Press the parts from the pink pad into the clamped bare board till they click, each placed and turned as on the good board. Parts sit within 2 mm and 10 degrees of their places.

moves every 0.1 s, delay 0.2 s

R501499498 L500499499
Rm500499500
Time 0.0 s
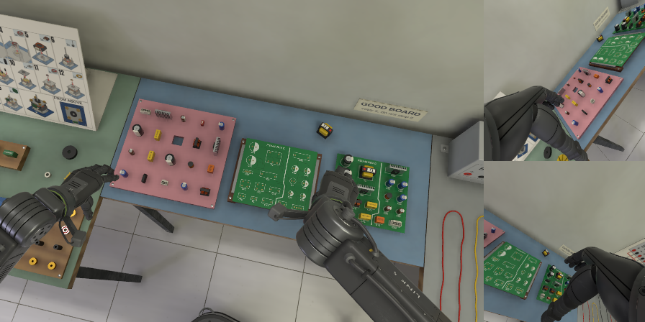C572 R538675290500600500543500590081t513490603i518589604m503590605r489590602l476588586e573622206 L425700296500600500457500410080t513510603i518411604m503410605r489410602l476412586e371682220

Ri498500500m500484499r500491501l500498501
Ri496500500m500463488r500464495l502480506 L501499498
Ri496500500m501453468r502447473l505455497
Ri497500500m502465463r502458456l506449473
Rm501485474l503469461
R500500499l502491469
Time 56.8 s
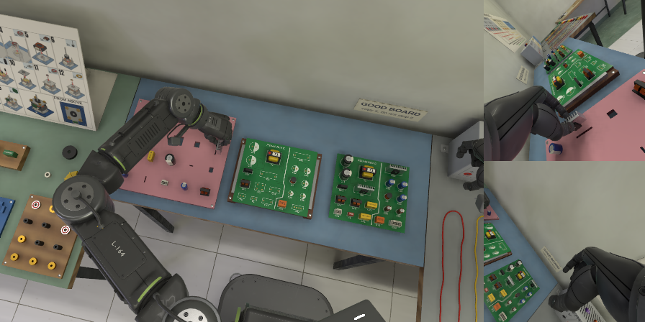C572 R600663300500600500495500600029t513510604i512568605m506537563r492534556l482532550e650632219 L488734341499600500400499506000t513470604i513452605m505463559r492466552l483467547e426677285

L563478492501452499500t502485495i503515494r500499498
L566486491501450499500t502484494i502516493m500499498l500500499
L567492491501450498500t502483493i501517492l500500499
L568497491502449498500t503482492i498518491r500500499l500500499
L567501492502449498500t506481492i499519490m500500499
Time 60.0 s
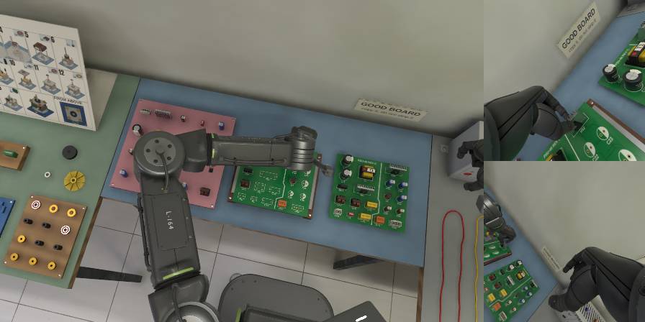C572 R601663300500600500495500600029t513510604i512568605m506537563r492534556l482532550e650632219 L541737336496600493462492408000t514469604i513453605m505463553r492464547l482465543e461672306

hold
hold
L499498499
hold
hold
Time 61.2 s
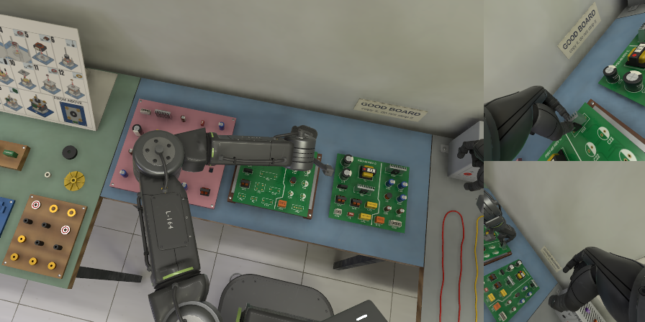C572 R601663300500600500495500600029t513510604i512568605m506537563r492534556l482532550e650632219 L541736336496600493462492408000t511469604i514453605m505463553r492464547l482465543e460672306

hold
hold
L500499499501494500500t509477489i504524487
L500498499502488500500
L500497499503479500500e515496504
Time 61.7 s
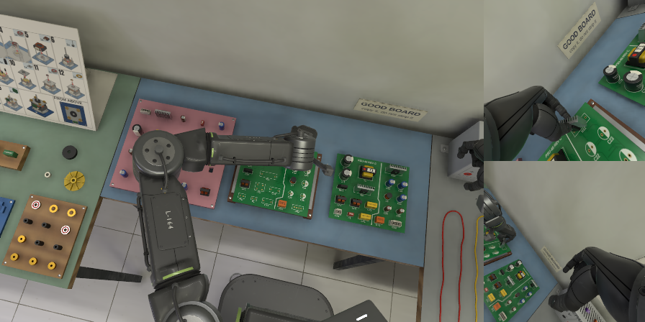C572 R601663300500600500495500600029t513510604i512568605m506537563r492534556l482532550e650632219 L541736336496600493463492408000t509469603i514453605m505463553r492464547l482465543e460672306

L501497498504472499500e523489506
L501497498505466499500e532480506
L501499498505464500500t509476489e538478506
L501500499505468500500e537477504
L501500499504475500500e532479502
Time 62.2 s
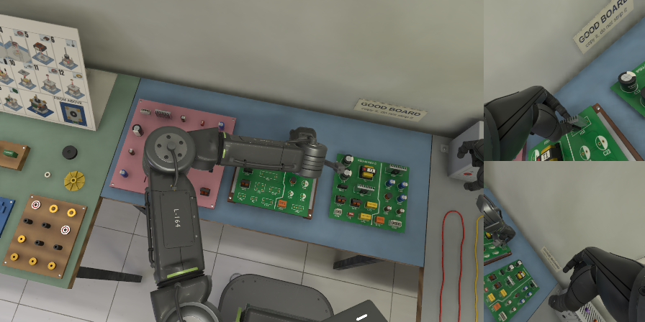C572 R601663300500600500495500600029t513510604i512568605m506537563r492534556l482532550e650632219 L541736336498600496492496400000t509469603i514453605m505463553r492464547l482465543e466670307

L500500499503484500500
L499499499
hold
Lt507475489i504523488
hold
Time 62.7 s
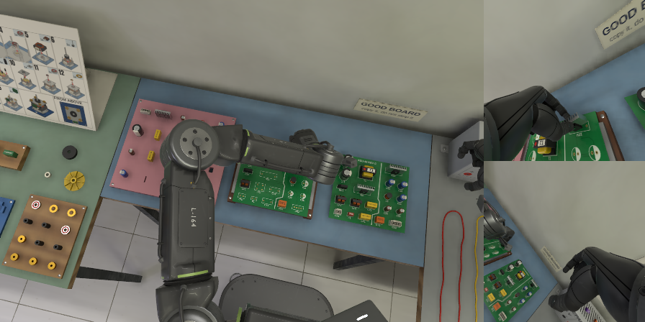C572 R601663300500600500495500600029t513510604i512568605m506537563r492534556l482532550e650632219 L542736336499600500519500402000t512470604i514453605m505463553r492464547l482465543e476663308

hold
L499498500500504501500e501491499
L499497500499509501500e501484498
L499497500499515502500e499478497
L498498499498520502500t501476489
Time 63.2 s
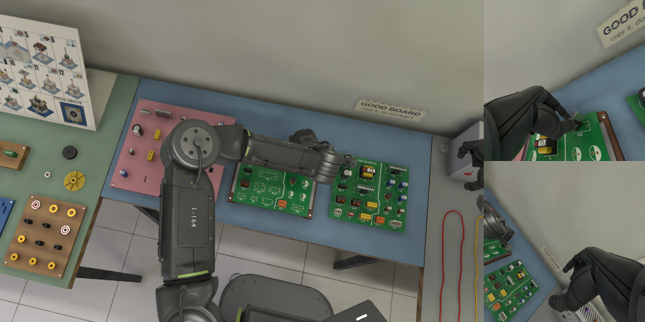C572 R601663300500600500495500600029t513510604i512568605m506537563r492534556l482532550e650632219 L542736336498600500517500401000t517469604i514453605m505463553r492464547l482465543e477661308

L498499499498521503500
L498500499498518502500
L498501500499512501500
hold
hold
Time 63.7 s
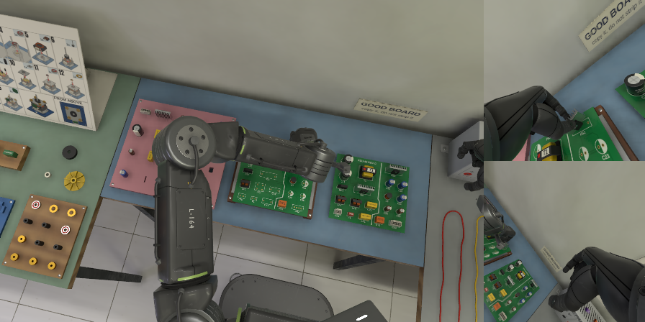C572 R601663300500600500495500600029t513510604i512568605m506537563r492534556l482532550e650632219 L541736336495600499495498400000t517469604i514453605m505463553r492464547l482465543e475656307

Lt500476488
hold
hold
L499498499499505500500
L499497499498511500500
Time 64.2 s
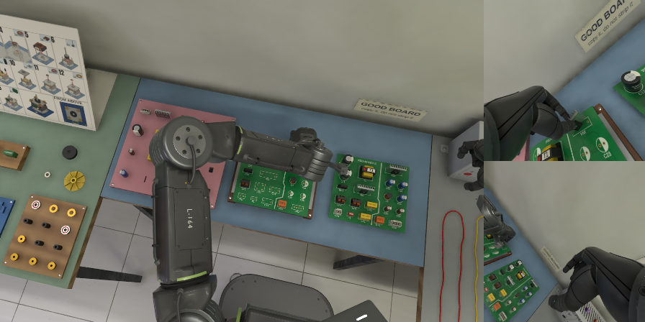C572 R601663300500600500495500600029t513510604i512568605m506537563r492534556l482532550e650632219 L541736336495600498491498400000t516469604i514453605m505463553r492464547l482465543e473657307

L499497499497518500500e489496498
L499498500496524500500t500476489i505524487
L499499500496524500500
L498501500497521499500
L499501500498514499500
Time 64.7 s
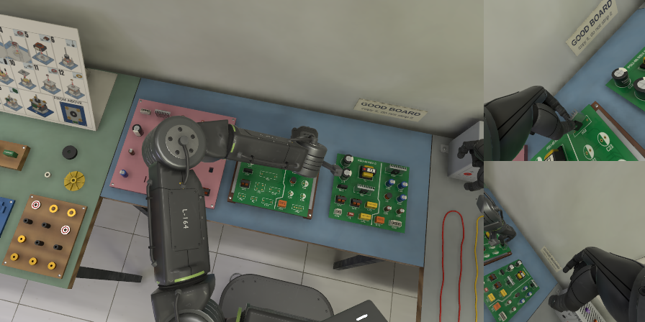C572 R601663300500600500495500600029t513510604i512568605m506537563r492534556l482532550e650632219 L541735336494600496473495404000t515469604i514453605m505463553r492464547l482465543e471656307

L499500499
hold
L499499499500501500500
hold
hold
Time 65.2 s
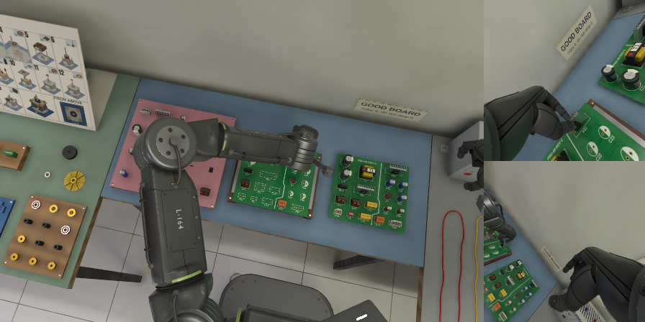C572 R601663300500600500495500600029t513510604i512568605m506537563r492534556l482532550e650632219 L541736336494600495458493409000t515469604i514453605m505463553r492464547l482465543e467656306

L500500499501495499500t500476489
L500501498503491499500
L500502498503491499500
hold
L499502499
L499503499
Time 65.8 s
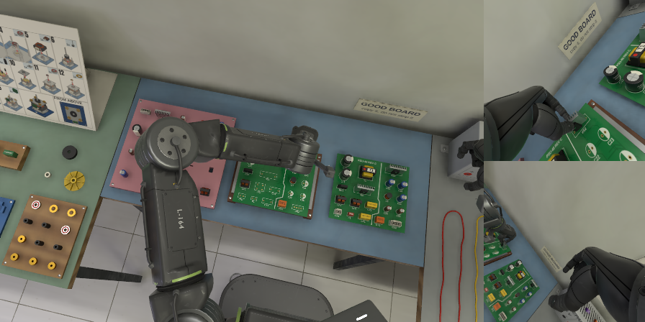C572 R601663300500600500495500600029t513510604i512568605m506537563r492534556l482532550e650632219 L541736336495600496464495407000t512469604i514453605m505463553r492464547l482465543e467656306

L499504499e502499500
L499504499
hold
hold
Lt506476489
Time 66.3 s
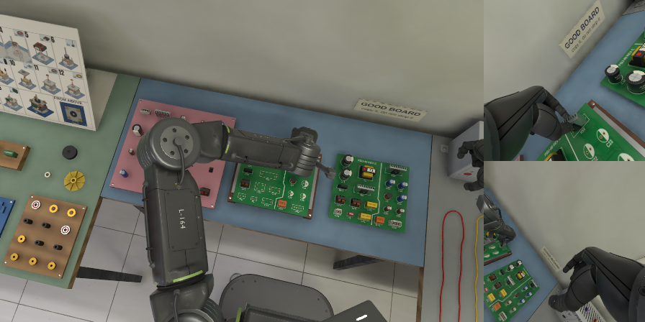C572 R601663300500600500495500600029t513510604i512568605m506537563r492534556l482532550e650632219 L541737336495600497466496406000t510469604i514453605m505463553r492464547l482465543e468657306

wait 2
L499502499
L499501499
L499501499500497500500
L499501499500494500500
L500501499500488500500
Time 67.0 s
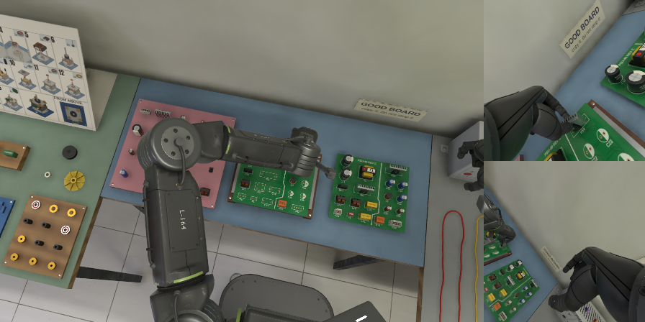C572 R601663300500600500495500600029t513510604i512568605m506537563r492534556l482532550e650632219 L541737336495600497466496406000t511469604i514453605m505463553r492464547l482465543e469656306

L500501499501484499500t507476489
L500501499501481499500
L500501499501480499500
L500501499501482499500
L500501498501485500500
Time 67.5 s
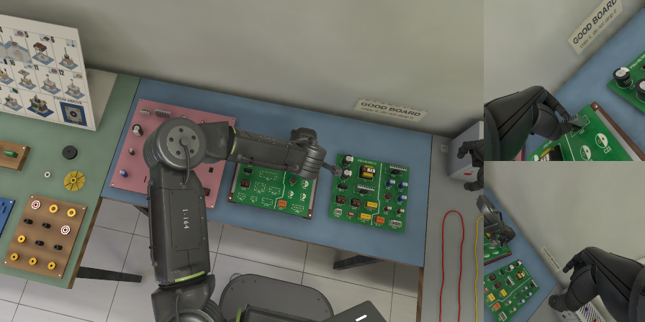C572 R601663300500600500495500600029t513510604i512568605m506537563r492534556l482532550e650632219 L541737336496600497485496401000t510469604i514453605m505463553r492464547l482465543e472657307

Lt509476489
L500502499
hold
hold
L499502499
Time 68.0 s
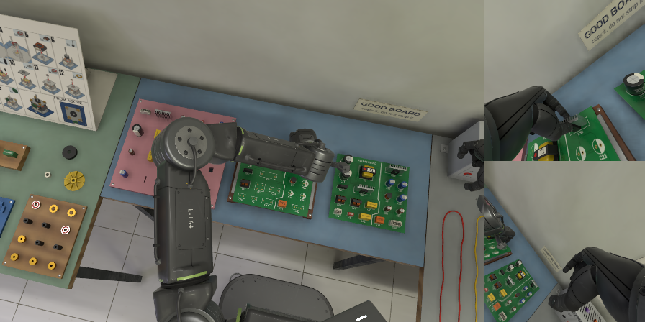C572 R601663300500600500495500600029t513510604i512568605m506537563r492534556l482532550e650632219 L542737336497600497498497400000t510469604i514453605m505463553r492464547l482465543e474658307

Lt510476489i505523488
hold
hold
hold
L499498499500499499500
L500498499500497499500
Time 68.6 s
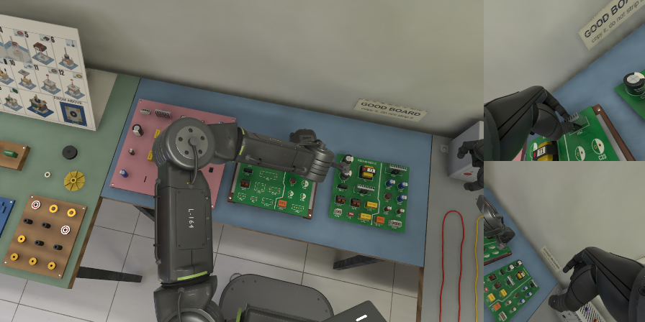C572 R601663300500600500495500600029t513510604i512568605m506537563r492534556l482532550e650632219 L542737336497600497498497400000t512469604i514453605m505463553r492464547l482465543e474659307

L500499499501494499500e505497500
L499499499501492499500
L499499499502491499500
L499500499
L499501499
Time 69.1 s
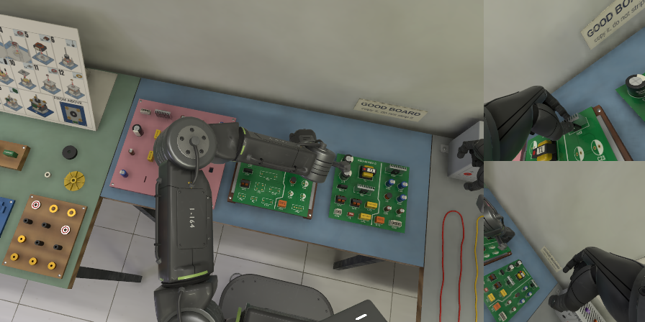C572 R601663300500600500495500600029t513510604i512568605m506537563r492534556l482532550e650632219 L542737336498600498504498400000t512469604i514453605m505463553r492464547l482465543e476658307

Lt510475488
hold
hold
L499504499
L499506499
L499509499
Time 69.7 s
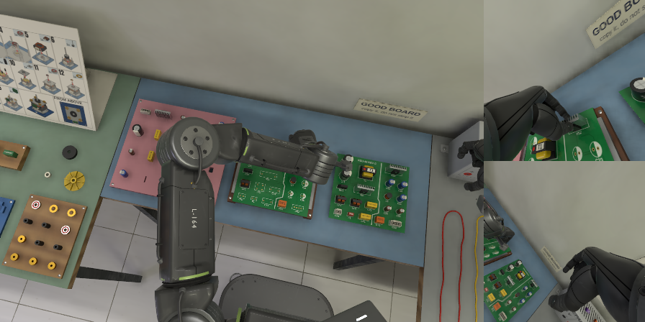C572 R601663300500600500495500600029t513510604i512568605m506537563r492534556l482532550e650632219 L542737336498600499508499400000t511469604i514453605m505463553r492464547l482465543e476658308

L499512499
hold
Lt505476489i505524487
hold
hold
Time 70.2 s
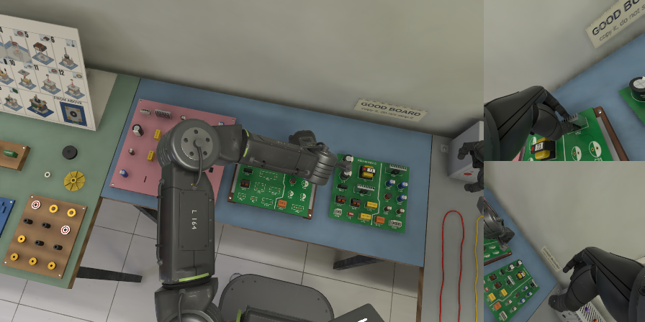C572 R601663300500600500495500600029t513510604i512568605m506537563r492534556l482532550e650632219 L542738336499600499508499400000t511469603i513453605m505463553r492464547l482465543e476659308

hold
L498505500t504482493i503519491
L498499500t501494498i501507498
L499494500t500501500i499500500
L498489499i499500500
L494483498t500500499i500499500e496482497
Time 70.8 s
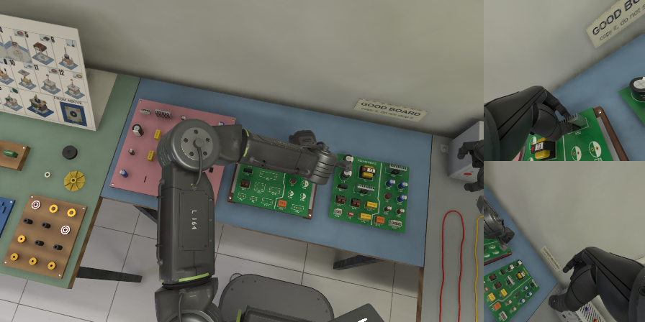C572 R601663300500600500495500600029t513510604i512568605m506537563r492534556l482532550e650632220 L542738336498600499508499400000t510469603i514452605m505463553r492464547l482465543e476659308

L486479497501499499500t500500499i500498499e492475495
L469482495501496499500t500504500i499495500e478476493
L451488493501494499500t501508501i499492500m500500502r500500501l500501501e461482490
L432494492501492499500t502507501m500501506r500502505l500502504e444489486
L419497490500491499500t502505501i499496500m500501504r500501504l500501503e432493480
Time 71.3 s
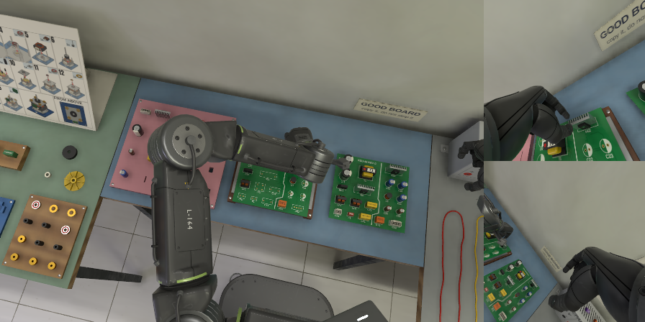C572 R601663300500600500495500600029t513510604i512568605m506537563r492534556l482532550e650632219 L535732335499600500511500401007t510474603i513447605m505463553r492464547l481465543e470652306

L412499489500490500500t502502501m500502504r500502504l501501505
L409500488500489500500i500499500m500501503r500502503
L408500488500489501500m500501503r500501503l501501503
L407500488499489500500m500500502
L408500487499489500500l500500501e420528438
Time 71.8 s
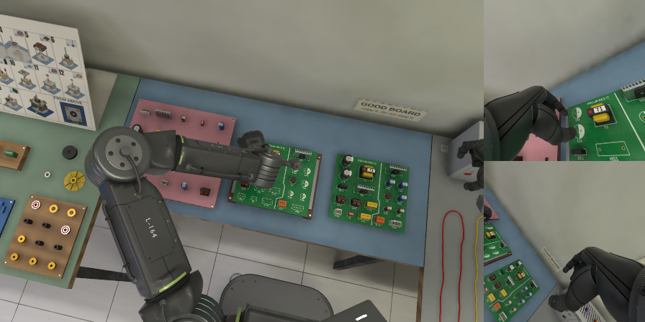C572 R601663300500600500495500600029t513510604i512568605m506537563r492534556l482532550e650632219 L507731332500600500522500402013t512479605i513442605m505465559r492467553l482467549e449650299

L408501487499489500500m500499501r500500501e422543427
L408501487500489501500m500499501e430553419
L407501488500489501500m500499501r500499501e443550414
L405500488500489502500m500499501
L406500488500489502500
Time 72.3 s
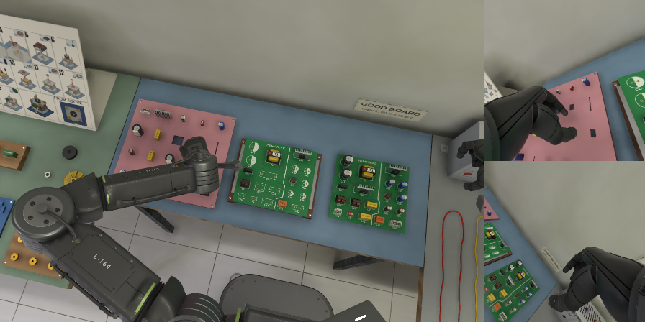C572 R601663300500600500495500600029t513510604i512568605m506537563r492534556l482532550e650632219 L472731328501600500535499406013t512479605i513442605m505464561r492467555l482467550e418662275

L407504487500489501500e478524423
L409509488500489501500
L417514489500490501500
L430517490500492501500
L451518493500494501500
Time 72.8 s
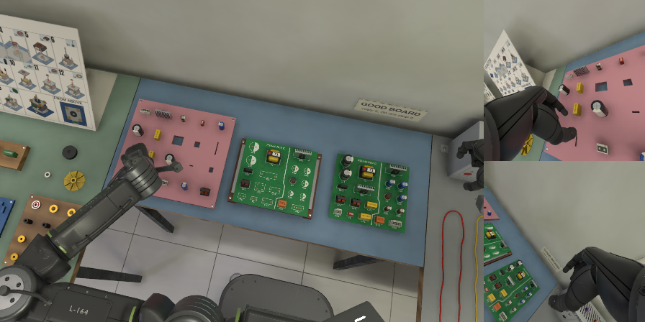C572 R600663300500600500495500600029t513510604i512568605m506537563r492534556l482532550e650632219 L437733324501600500547499412013t512479605i513442605m505464562r492466555l482467550e405675244

L470516495
hold
L494505498
hold
hold
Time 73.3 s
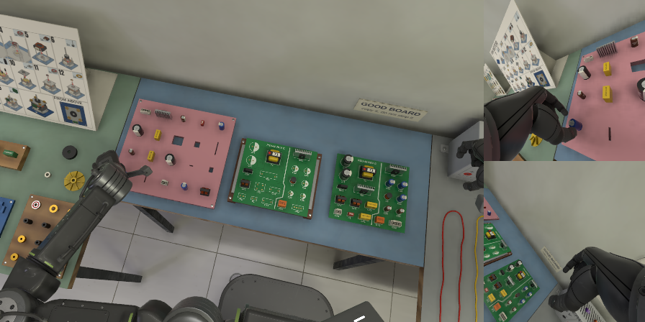C572 R600663300500600500495500600029t513510604i512568605m506537563r492534556l482532550e650632220 L421739322500600499553499415013t512479605i513442605m505464562r492466555l482467550e404676234

hold
hold
hold
L501499499
L502499500
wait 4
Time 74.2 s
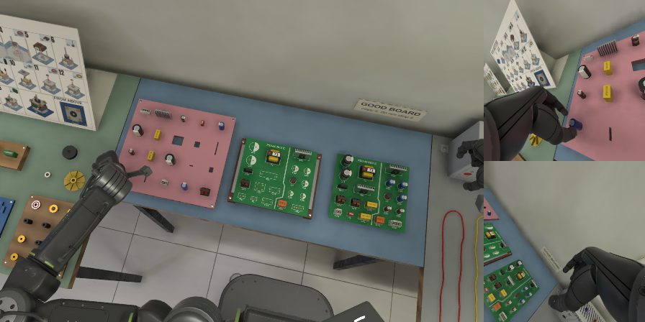C572 R600663300500600500495500600029t513510604i512568605m506537563r492534556l482532550e650632220 L421739322500600500553500415013t512479605i513442605m505464562r492466555l482467550e404676235

L500504498
L500508497
L500510497
L500510498t500496500i500502500
L500507499t500494500i500504500
L500504499t500494500i500504500
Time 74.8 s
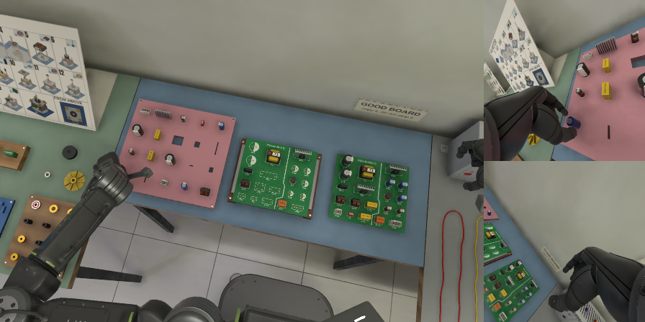C572 R600663300500600500495500600029t513510604i512568605m506537563r492534556l482532550e650632220 L421742322500600499553499415012t513478605i513442605m505464562r492466555l482467550e404676235

Lt500494500i500505500
Lt500495500i500505500
Lt500498500i500501500
Lt501494498i501505498r500500499
L502495499500501500500t501489496i502510496m500500498r500500497l500500498
L505488499500503500500t501487495i502513496m500500497l501500498
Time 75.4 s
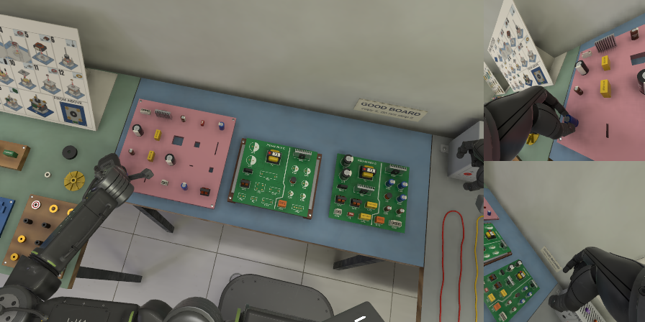C572 R600663300500600500495500600029t513510604i512568605m506537563r492534556l482532550e650632220 L421743322500600500553500415004t512472605i513446606m505463562r492466555l482467550e404676235

L514478500501511500500l501500498
L525470500501519500500m500500497r500500498l501500498e500502491
L540466501500531500500t501492497i501509497r500500498e500502494
L553465501500541500500t501493498i501507498m500500497r500500498l500500498e500502498
L562470502500548500500t501492497i501509497r500500498l500500498
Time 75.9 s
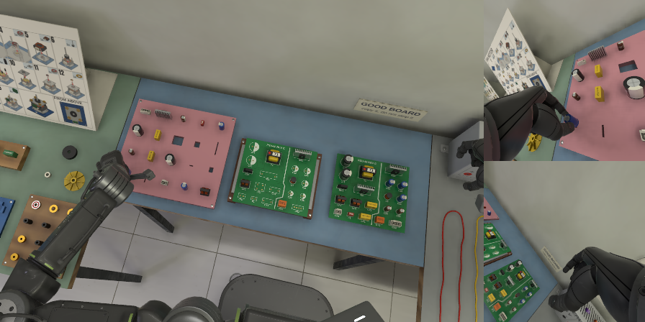C572 R600663300500600500495500600029t513510604i512568605m506537563r492534556l482532550e650632220 L426737322500600500543500410002t513470604i513447605m506463558r492466552l483467547e404676234

L566478502500552500500t501490497m500500497r499500498
L568487502500553500500t501489497i502511497r499500498l500499498
L569493502500554499500t501487496i502512496m500500498r500499498
L570497502500554499500m500499498
L570498502500554499500r500499499l500499499
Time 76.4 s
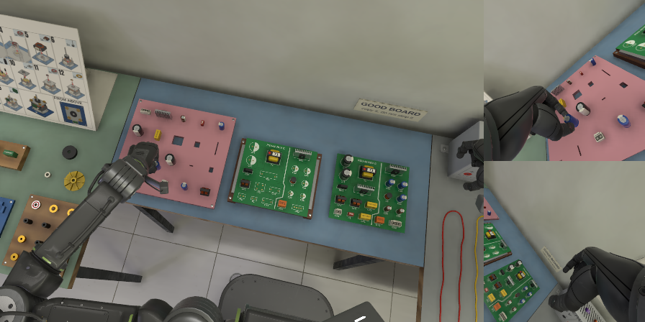C572 R600663300500600500495500600029t513510604i512568605m506537563r492534556l482532550e650632220 L449728323499600499482499402003t513471604i513448605m506463554r492466549l482467544e404675236

L570499502500554498500t501488496
L570499502500554498500
L570499502500554498500
Re500500501 L570499502500554499500e529488567
L570500502500553499500r500499499e537488570
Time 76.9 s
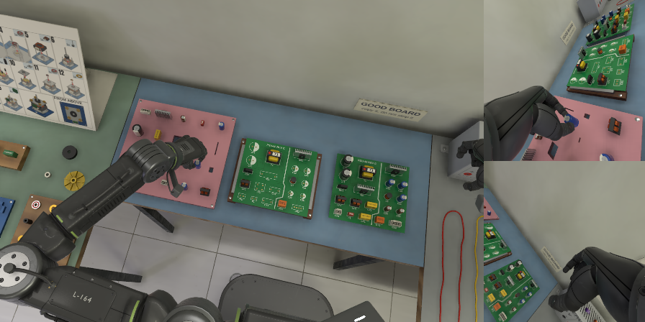C572 R600663300500600500495500600029t513510604i512568605m506537563r492534556l482532550e650632220 L475727324499600499423499437003t513471604i513448605m506462553r492465548l482465543e407672254

L570500502500553499500e544489570
L570499502500553499500
L570499501500554499500
L570499501500554499500
L570499500500554498500
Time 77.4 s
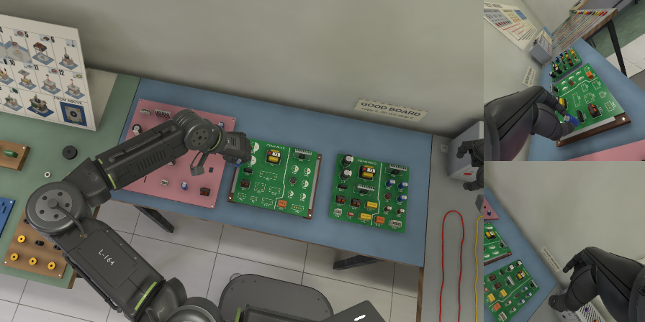C572 R601663300500600500495500600029t513510604i512568605m506537563r492534556l482532550e650632219 L501727326499600500400499501003t513471604i513448605m506462553r492464547l482465543e421668279

L569499501500553498500e582507552
L567499500500550498500e586504544
L559500500500544499500e583498534
L548503499500536499500e571497523
L532509499501524500500e552498514
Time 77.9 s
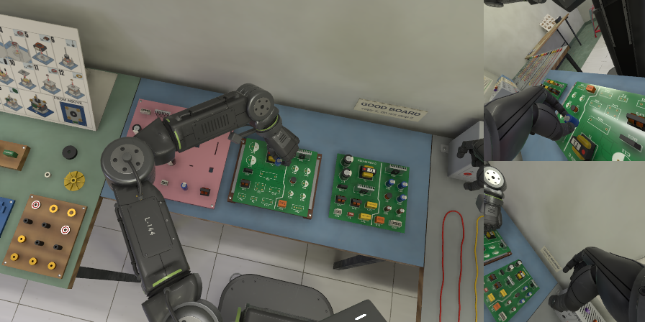C572 R601663300500600500495500600029t513510604i512568605m506537563r492534556l482532550e650632219 L526727327500600499424500565003t513471604i513448605m506462553r492464547l482465543e448669301

L518516499501514500500e534499507
L507522500e520504504
L502524500t501490497i502510497
L500522500t500494498i501506498
L499518499t500495499i500505499m500500501r500500501
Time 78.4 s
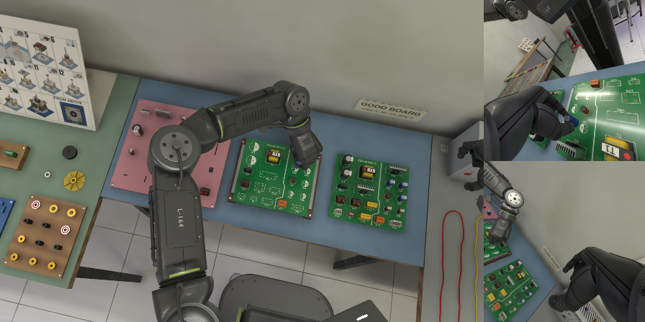C572 R601663300500600500495500600029t513510604i512568605m506537563r492534556l482532550e650632219 L537732327500600500445500583003t513471604i513448605m506462553r492464547l482465543e468669307

L499512499m500501502r500500502l500500501
hold
L499502499i501506498m500500502l500500501
hold
hold
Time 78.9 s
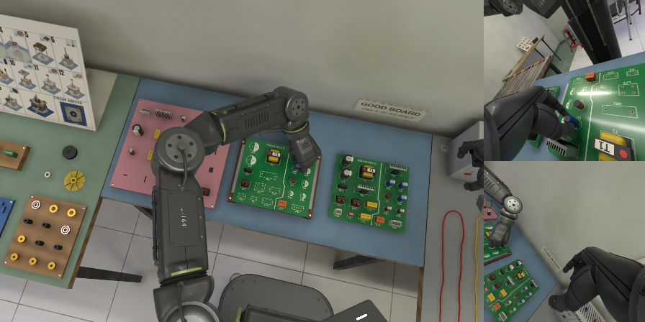C572 R601663300500600500495500600029t513510604i512568605m506537563r492534556l482532550e650632219 L537738327500600500445500584003t512471605i513447606m506463554r492464549l482465544e469672308

hold
hold
hold
L498499499
hold
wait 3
